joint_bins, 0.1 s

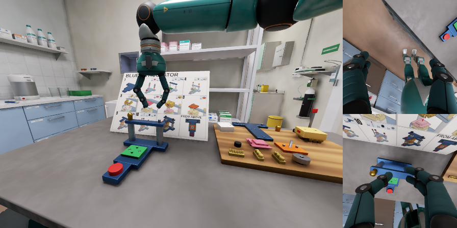R joints 102 47 -73 75 -84 93 -15, 559 -135 149, 0 0 -100, -43 -90 0, 28, tips 0 -25 147, 12 21 147, -12 21 147. L joints 104 78 -66 115 -69 98 -27, 398 228 233, 0 0 -100, 0 -100 0, 126, tips 0 75 145, 12 -74 147, -12 -74 147. Torso joints 467. Base. Head -24 14. Camera 192 -38 206, 88 -39 -25, -41 -91 0

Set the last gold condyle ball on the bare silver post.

124 142 130 139 129 127 125 52 128 128 128 128 128 128 128 128 128 128 128 128 128 128 128 128 255 128 128 128 128 128 128 128 128 128 128 128 128 128 128 128
